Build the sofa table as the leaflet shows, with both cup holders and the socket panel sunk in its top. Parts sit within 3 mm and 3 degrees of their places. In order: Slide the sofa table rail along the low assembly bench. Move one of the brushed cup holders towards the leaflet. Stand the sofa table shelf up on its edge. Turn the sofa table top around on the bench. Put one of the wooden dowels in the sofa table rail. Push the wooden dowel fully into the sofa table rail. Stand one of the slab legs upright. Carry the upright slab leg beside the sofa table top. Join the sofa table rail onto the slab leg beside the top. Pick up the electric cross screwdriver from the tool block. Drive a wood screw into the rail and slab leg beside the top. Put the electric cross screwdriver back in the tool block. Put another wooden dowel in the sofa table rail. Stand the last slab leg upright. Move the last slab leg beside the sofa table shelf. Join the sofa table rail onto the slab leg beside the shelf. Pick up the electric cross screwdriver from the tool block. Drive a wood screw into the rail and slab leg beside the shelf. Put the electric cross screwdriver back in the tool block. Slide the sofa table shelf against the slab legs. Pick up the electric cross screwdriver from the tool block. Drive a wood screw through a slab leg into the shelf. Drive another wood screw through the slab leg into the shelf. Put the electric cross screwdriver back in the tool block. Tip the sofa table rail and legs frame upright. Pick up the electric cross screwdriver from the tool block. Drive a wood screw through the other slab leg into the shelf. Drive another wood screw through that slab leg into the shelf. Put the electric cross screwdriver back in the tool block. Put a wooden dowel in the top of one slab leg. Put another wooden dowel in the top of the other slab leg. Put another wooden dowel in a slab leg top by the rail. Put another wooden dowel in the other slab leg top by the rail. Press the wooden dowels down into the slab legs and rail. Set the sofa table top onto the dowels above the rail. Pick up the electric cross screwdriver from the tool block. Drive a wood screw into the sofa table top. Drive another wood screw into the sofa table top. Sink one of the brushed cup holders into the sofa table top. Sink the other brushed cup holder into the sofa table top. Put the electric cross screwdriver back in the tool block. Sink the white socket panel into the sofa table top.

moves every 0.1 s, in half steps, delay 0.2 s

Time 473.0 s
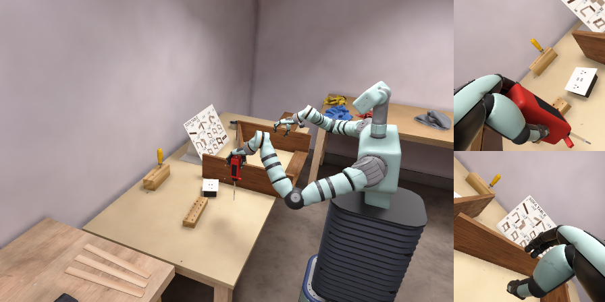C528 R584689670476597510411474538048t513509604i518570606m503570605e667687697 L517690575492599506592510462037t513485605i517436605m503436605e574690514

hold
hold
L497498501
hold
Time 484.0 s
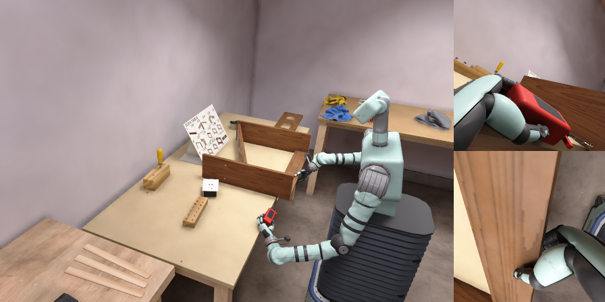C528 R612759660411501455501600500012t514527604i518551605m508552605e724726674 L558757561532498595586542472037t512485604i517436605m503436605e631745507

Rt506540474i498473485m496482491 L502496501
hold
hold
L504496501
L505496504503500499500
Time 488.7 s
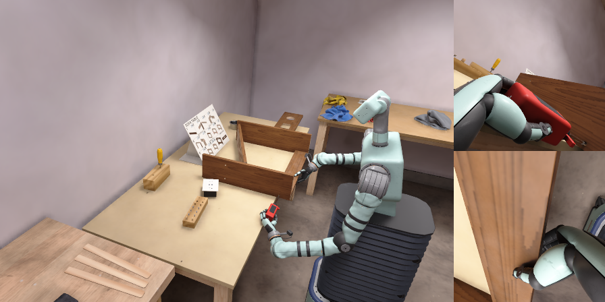C528 R612759660411501455501600500012t515527604i518551605m506551605e724726674 L562757570531497595587541473036t517485604i517436605m503438605e636746512

L508496515
hold
hold
hold
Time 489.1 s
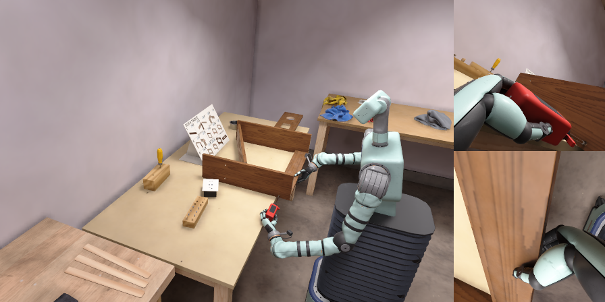C528 R612759660411501455501600500012t515527604i518551605m506551605e724726674 L562757571531497595587541473036t518485604i517436605m503438605e636746513

hold
L508496515
L509496518
L510496520
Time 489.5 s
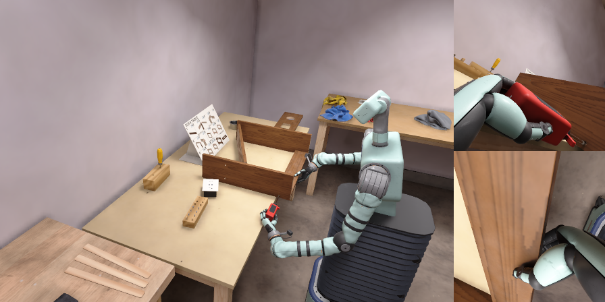C528 R612759660411501455501600500012t515527604i518551605m506551605e724726674 L562757571531497595587541473036t518485604i517436605m503438605e636746513

hold
Rt504540474i498473485m498484492
hold
L509496518
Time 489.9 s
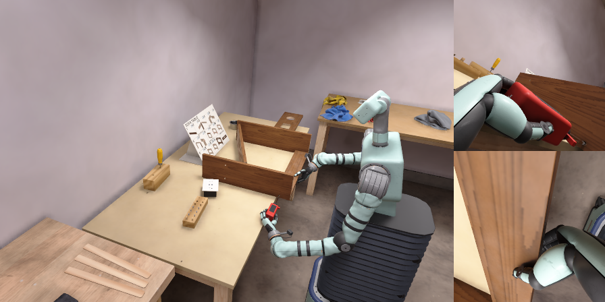C528 R612759660411501455501600501012t516527604i518551605m506552605e724726674 L563757571530496595587541474036t520485604i517436605m503439605e636746513

L509496518
L509496518
hold
L509496518
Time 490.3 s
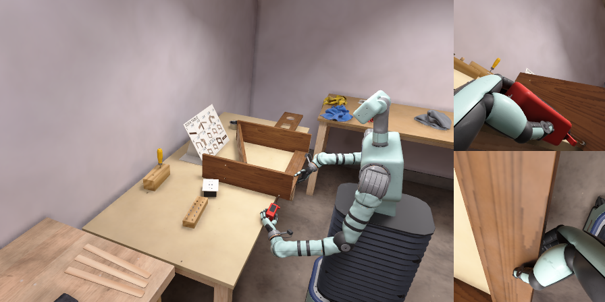C528 R612759660411501455501600500012t516527604i518551605m507552605e724726674 L563757572531496595587541474035t520485604i516436605m503439605e636746513

hold
L509496518
hold
hold
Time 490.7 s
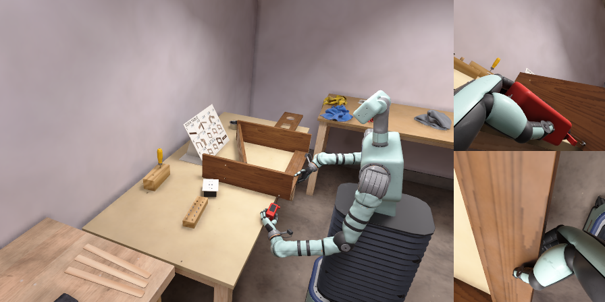C528 R612759661411501455501600500012t516527604i519551605m507552605e724726674 L563757572531496595587541473035t521485604i516436605m503439605e636746513

L509498518
hold
hold
hold
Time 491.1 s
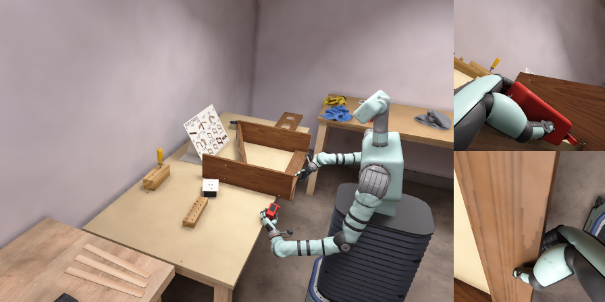C528 R612759661411501455501600500012t516527604i519551605m507552605e724726674 L563757572531496595587541474035t521485604i516436605m503440605e636746513

L509496518
hold
hold
hold
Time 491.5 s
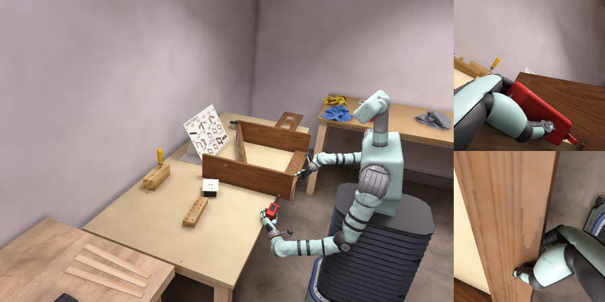C528 R612759661411501455501600500012t516527604i519551605m507552605e724726674 L563757572530496595587541474035t522485604i516436605m503440605e636746513

L509496518
L510496520
hold
hold
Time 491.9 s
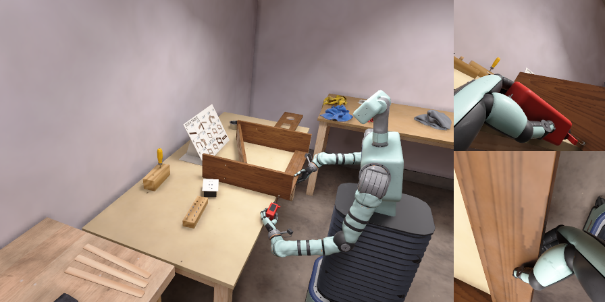C528 R612759661411501455501600500012t516527604i519551605m507552605e724726674 L563757573531496595587541474035t522485604i516436605m503440605e636746514

L510496520
hold
hold
hold
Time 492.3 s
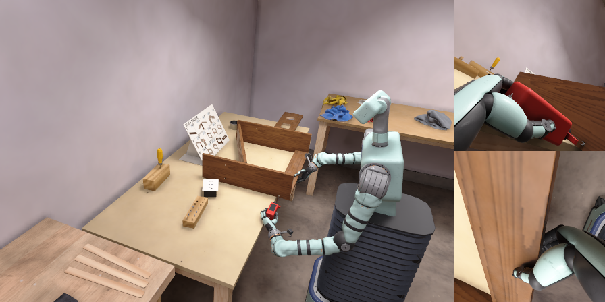C528 R612759661411501455501600500012t516527604i519551605m507552605e724726674 L563757573530496595588541474035t523485604i516436605m503440604e637746514

hold
hold
hold
L509498518
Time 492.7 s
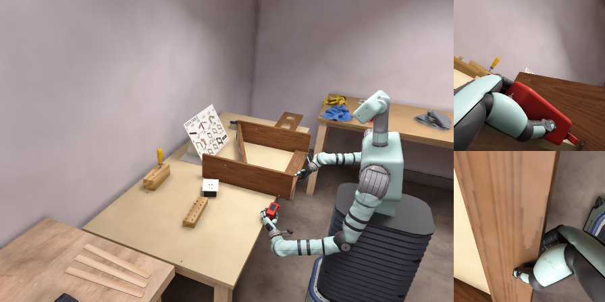C528 R612759661411501455501600500012t516527604i519551605m507552605e724726674 L563757573531496595588540474034t524485604i516436605m503441604e637746514

hold
L509496518
hold
hold
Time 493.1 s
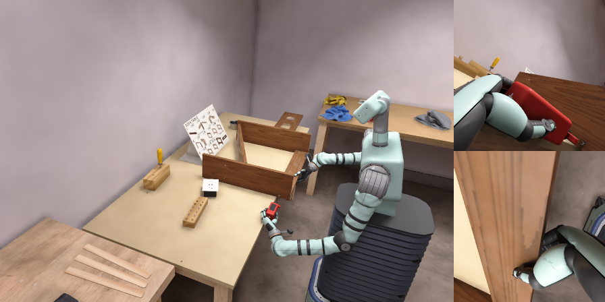C528 R612759661411501455501600500012t516527604i519551605m507552605e724726674 L563757573531496595588540474034t524485604i516436605m503441604e637746514

L509498518
hold
L509496518
hold
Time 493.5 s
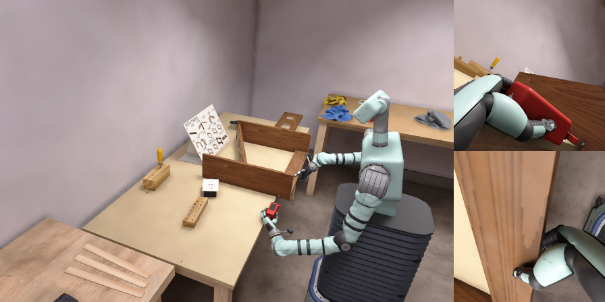C528 R612759661411501455501600500012t516527604i519551605m507552605e724726674 L563757573531496595588540474034t524485604i516436605m503441604e637746514

hold
hold
hold
L511498518
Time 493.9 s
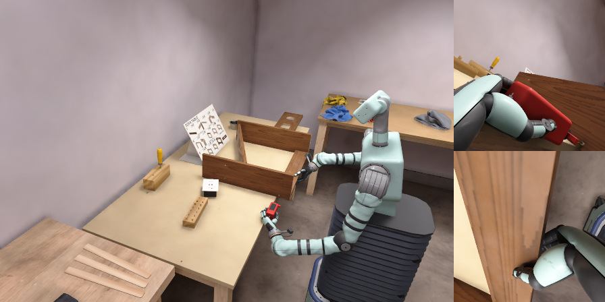C528 R612759661411501455501600500012t516527604i519551605m507552605e724726674 L563757574531496595588540474034t524485604i516436605m503441604e637746514

L510498520
hold
L510496520
L510496520
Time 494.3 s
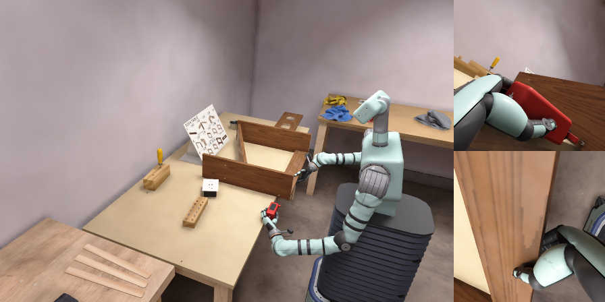C528 R612759661411501455501600500012t516527604i519551605m507552605e724726674 L563757574530496595588540474034t525485604i516436605m503441604e637746514

hold
hold
hold
hold
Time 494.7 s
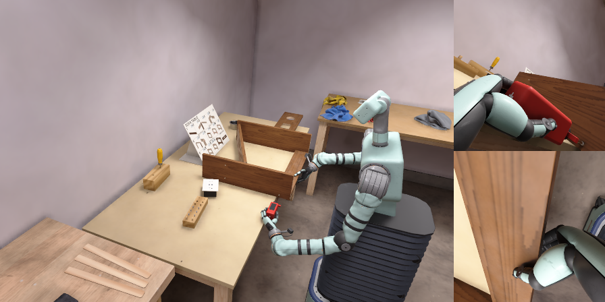C528 R612759661411501455501600500012t516527604i519551605m507552605e724726674 L564757574530496595588540474034t525485604i516436605m503441604e637746514

hold
hold
L510498520
hold
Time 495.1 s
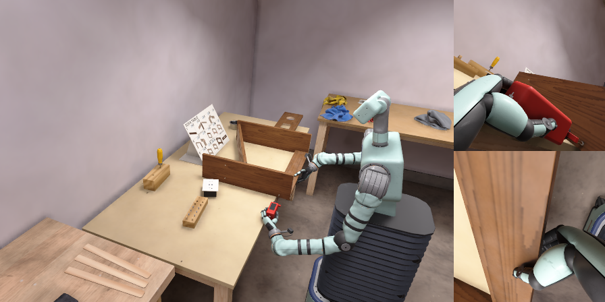C528 R612759661411501455501600500012t516527604i519551605m507552605e724726674 L564757574531496595588540474034t526485604i516436605m503441604e637746514

hold
hold
hold
hold
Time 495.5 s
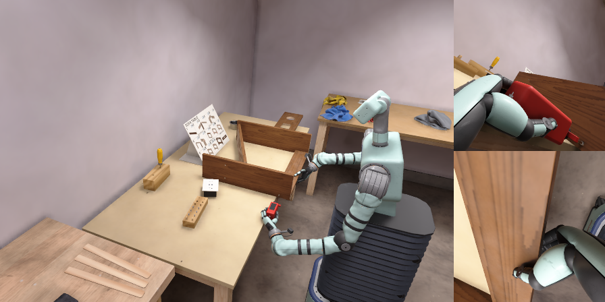C528 R612759661411501455501600500012t516527604i519551605m507552605e724726674 L564757574531496595588540474033t526485604i516436605m503441604e637747514

hold
hold
hold
L508496520
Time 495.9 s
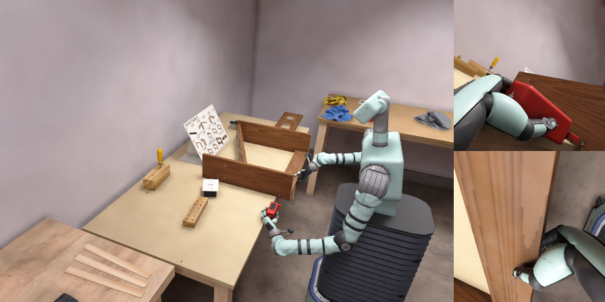C528 R612759661411501455501600500012t516527604i519551605m507552605e724726674 L564757574531496595588540474033t526485604i516436605m503442604e637747514

hold
hold
hold
hold
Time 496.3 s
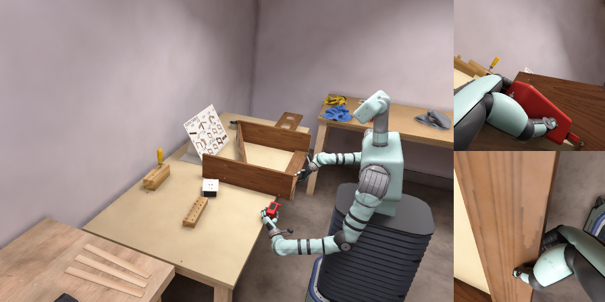C528 R612759661411501455501600500012t516527604i519551605m507552605e724726674 L564757574531496595588540474033t527485604i516436605m503442604e637746514

hold
L511498518
L510498520
hold
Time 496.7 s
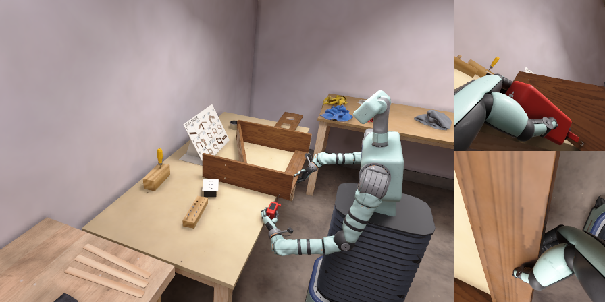C528 R612759661411501455501600500012t516527604i519551605m507552605e724726674 L564757574531496595588540473033t527485604i516436604m503442604e637746514

hold
hold
hold
hold
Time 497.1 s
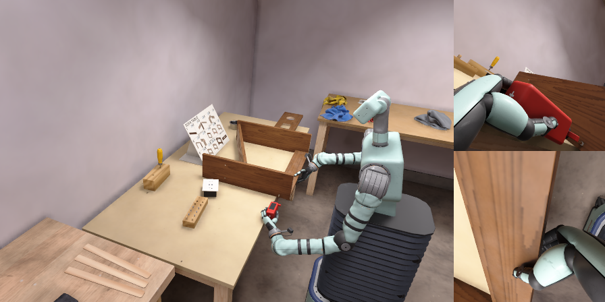C528 R612759661411501455501600500012t516527604i519551605m507552605e724726674 L564757575531496595588540474033t528484604i515436604m503442604e637747515

hold
hold
hold
hold
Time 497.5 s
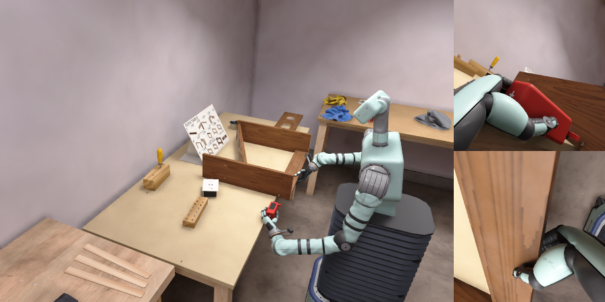C528 R612759661411501455501600500012t516527604i519551605m507552605e724726674 L564757575531496595588540474033t528484604i515436604m503442604e637747515

hold
L510498520
hold
hold
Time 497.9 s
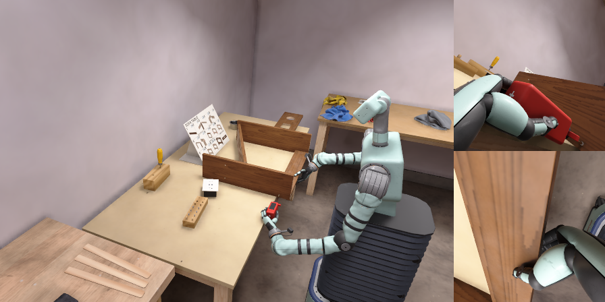C528 R612759661411501455501600500012t516527604i519551605m507552605e724726674 L564757575531496595588540474033t528484604i515436604m503442604e637747515

L510496520
hold
hold
hold
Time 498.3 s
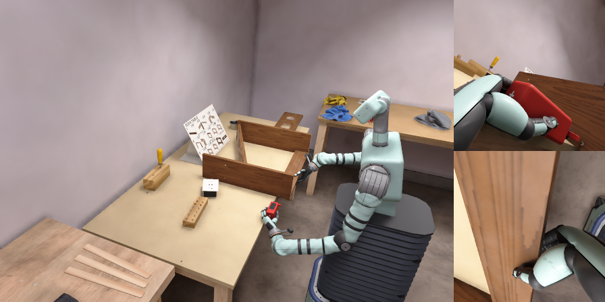C528 R612759661411501455501600500012t516527604i519551605m507552605e724726674 L564757575531496595588540474033t528484604i515436604m503442604e637747515

hold
hold
L510498520
hold
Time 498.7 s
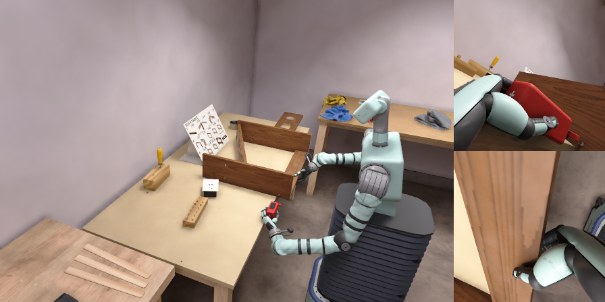C528 R612759661411501455501600500012t516527604i519551605m507552605e724726674 L564757575531496595588540474033t529484604i515436604m503442604e637747515

hold
hold
hold
hold
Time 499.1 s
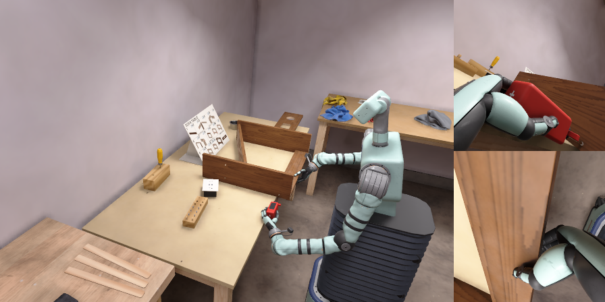C528 R612759661411501455501600500012t516527604i519551605m507552605e724726674 L564757575530496595588540474032t529484604i515436604m503443604e637747515

hold
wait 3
L510498520498500506500
hold
hold
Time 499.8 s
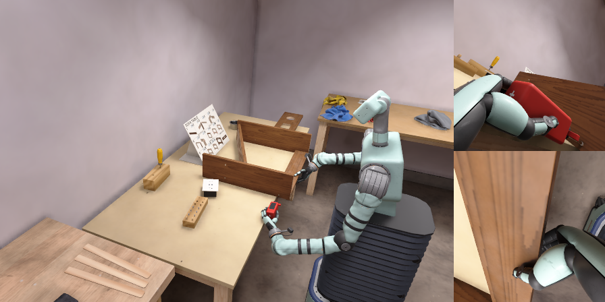C528 R612759661411501455501600500012t516527604i519551605m507552605e724726674 L564757575530496595588540474032t529484604i515436604m503443604e637747515

hold
hold
hold
L510496520
hold
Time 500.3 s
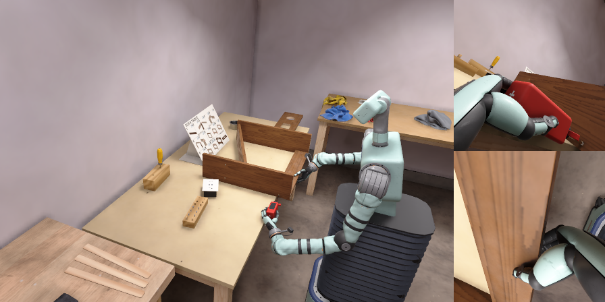C528 R612759661411501455501600500012t516527604i519551605m507552605e724726674 L564757575530496595588540474032t529484604i515436604m503443604e638747515

hold
L510498520
hold
hold
hold
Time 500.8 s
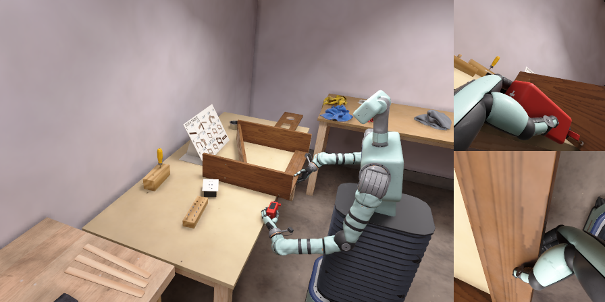C528 R612759661411501455501600500012t516527604i519551605m507552605e724726674 L564757575530496595588540474032t529484604i515436604m503443604e638747515

R495496488 L509498518
L508498515
R497498491 L506496508
L504496501
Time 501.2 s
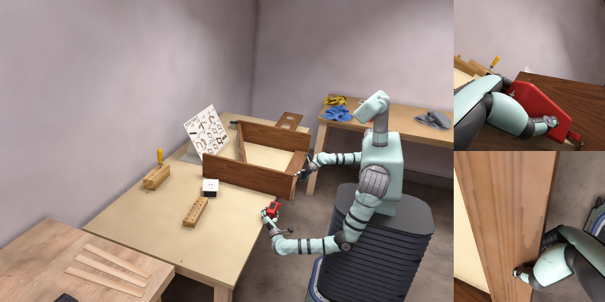C528 R612759661411501455501600500012t516527604i519551605m507552605e724726674 L564757575530496595588540474032t529484604i515436604m503443604e638747515

R498496493 L498496493t489473492
L493496483
L490496472t497472492m500509497
L488496467t503472491m500511496
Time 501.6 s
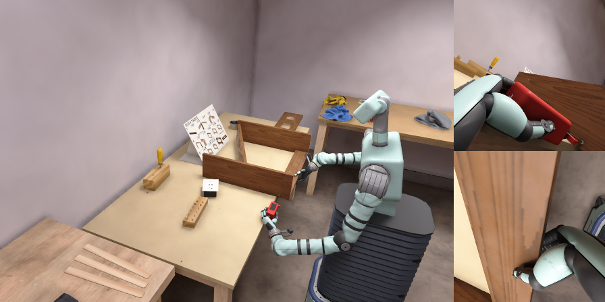C528 R612759661411501455501600500012t515527604i518551605m507552605e724726674 L563757574531497595587541473035t520485605i517436605m503439605e637746514

L488498471
L492498479t505472491
L498496487
L500496494
